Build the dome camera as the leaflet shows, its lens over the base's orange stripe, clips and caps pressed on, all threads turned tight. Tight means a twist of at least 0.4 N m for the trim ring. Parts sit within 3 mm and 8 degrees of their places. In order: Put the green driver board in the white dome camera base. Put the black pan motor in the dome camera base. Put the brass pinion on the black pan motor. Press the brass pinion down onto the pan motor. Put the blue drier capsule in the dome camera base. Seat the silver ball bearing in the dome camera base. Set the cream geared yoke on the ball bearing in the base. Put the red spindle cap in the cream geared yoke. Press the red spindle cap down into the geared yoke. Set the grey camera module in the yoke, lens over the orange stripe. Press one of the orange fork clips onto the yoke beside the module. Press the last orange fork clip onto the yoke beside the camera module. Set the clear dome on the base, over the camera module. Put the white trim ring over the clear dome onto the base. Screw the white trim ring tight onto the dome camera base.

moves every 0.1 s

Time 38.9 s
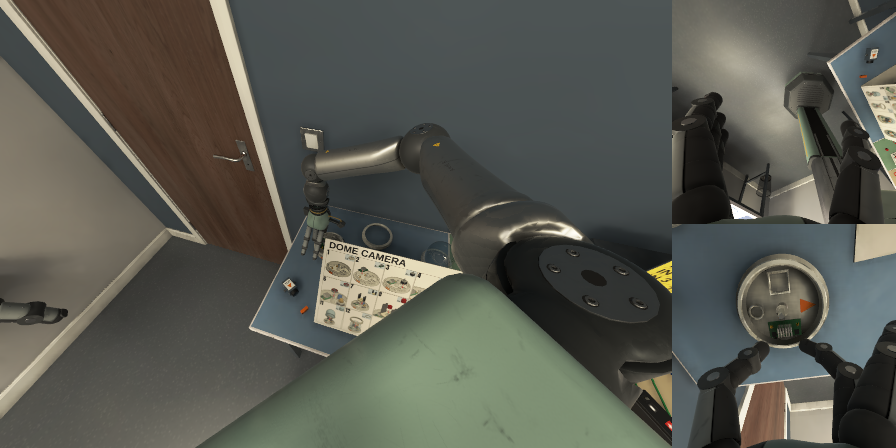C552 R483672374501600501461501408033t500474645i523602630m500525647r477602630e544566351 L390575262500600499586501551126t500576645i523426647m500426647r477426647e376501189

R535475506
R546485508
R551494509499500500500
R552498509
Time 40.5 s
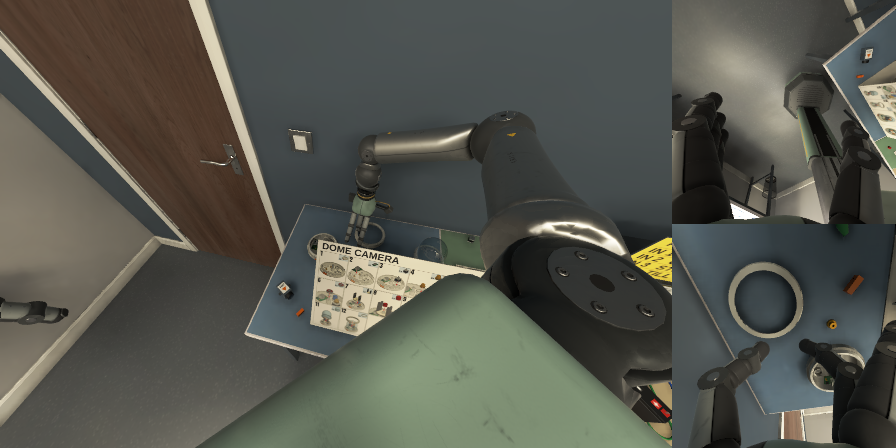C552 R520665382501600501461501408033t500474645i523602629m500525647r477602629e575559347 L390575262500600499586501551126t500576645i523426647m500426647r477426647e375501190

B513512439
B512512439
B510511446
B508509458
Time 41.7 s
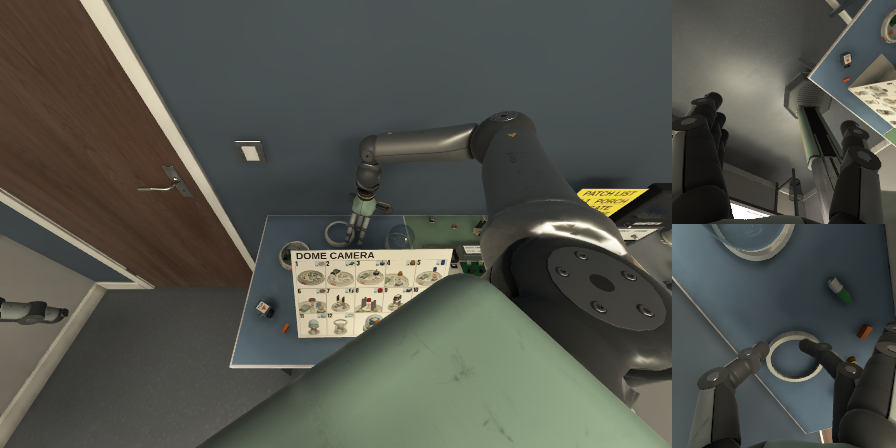C552 R521665382501600500461501408033t500474645i523602629m500525647r477602629e576559346 L390575262500600499586501551126t500576645i523426647m500426647r477426647e376501189

hold
R508487500500504501500
R518478502501508502500
R533482505502514503500
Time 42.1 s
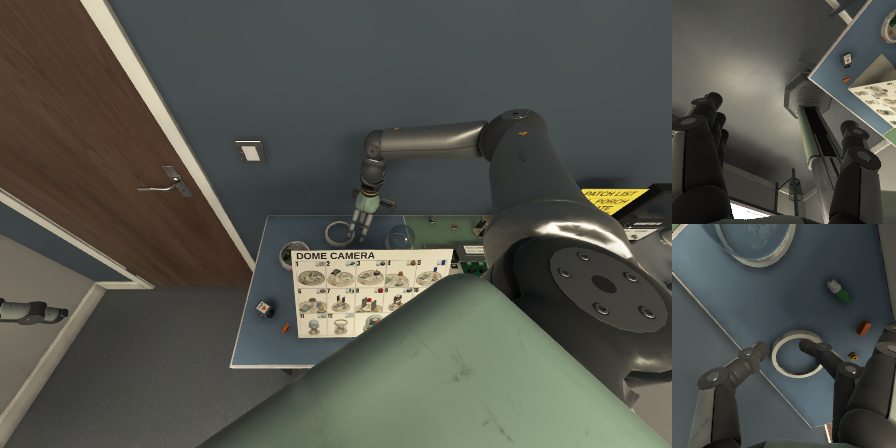C552 R525660382499600501455501411033t500474645i523602629m500525647r477602629e581557344 L390575262500600499586501551126t500576645i523426647m500426647r477426647e376501189

R545493507502519503500
R551498509502522503500
R551499510503522504500
R550499509504521503500
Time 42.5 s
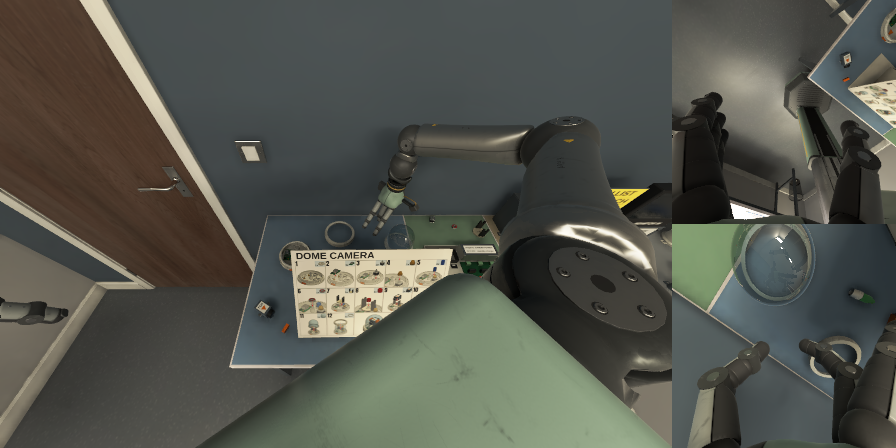C552 R545658387495600505430500429033t500474645i523602629m500525647r477602629e596557335 L390575262500600499586501551126t500576645i523426647m500426647r477426647e376501189

R549499508504521503500
R550499508504522502500
R550499508504522502500
R550499509504522502500
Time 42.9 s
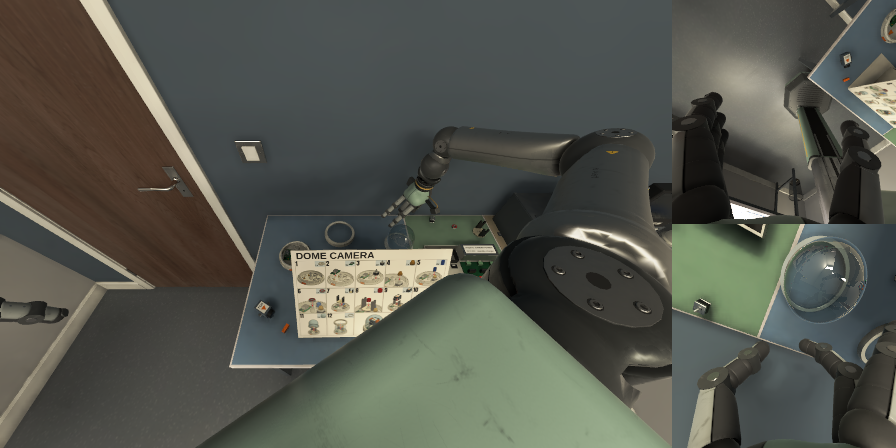C552 R567658392494599513410500456033t500474645i523602629m500525647r477602629e608557325 L390575262500600499586501551126t500576645i523426647m500426647r477426647e376501189

R550499508504521502500
R549499508505521501500
R547501508505521500500
R542511507505520500500
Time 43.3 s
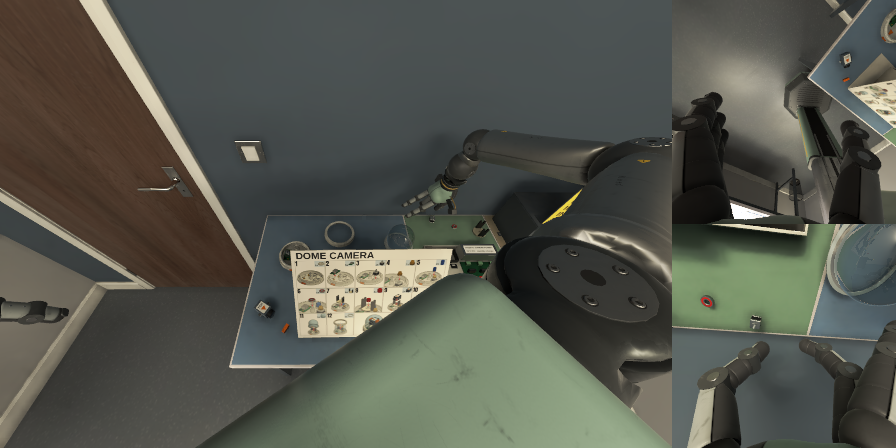C552 R588659396497598520401500487033t500474645i523602629m500525647r477602629e613556318 L390575262500600499586501551126t500576645i523426647m500426647r477426647e375501189

R535522506504518500500
R520529502503511500500
R506529500
R500517499
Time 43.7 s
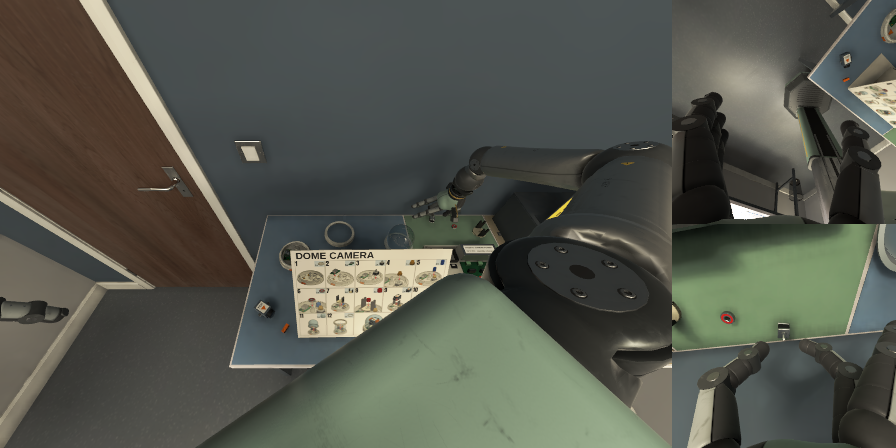C552 R598669398501597524400500505033t500474645i523602629m500525647r477602629e612559320 L390575262500600499586501551126t500576645i523426647m500426647r477426647e375501190

hold
hold
hold
hold
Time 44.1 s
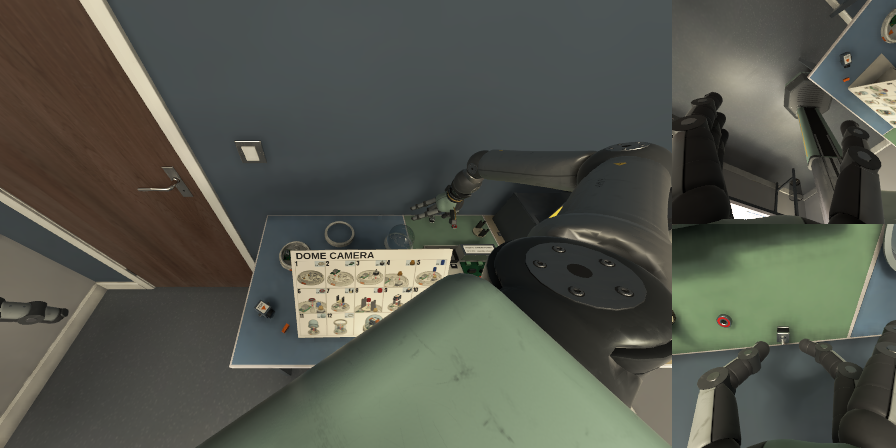C552 R598672398501597524400500505033t500474645i523602629m500525647r477602629e612559320 L390575262500600499586501551126t500576645i523426647m500426647r477426647e376501189

R500499499
R501502505
R502507515500499499500e485504517
R501514518
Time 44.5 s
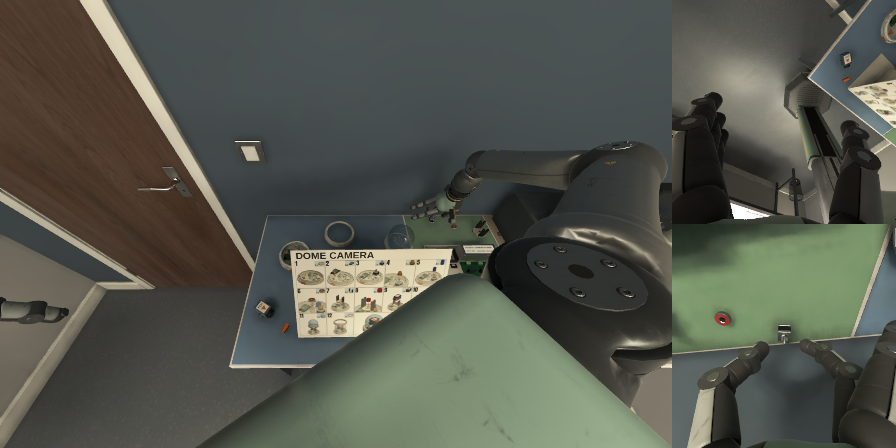C552 R599674401501597524400500504033t500474645i523602629m500525647r477602629e609560324 L390575262500600499586501551126t500576645i523426647m500426647r477426647e375501190

R500520515500499500500
R501523505500499500500
R501518501
R501510499
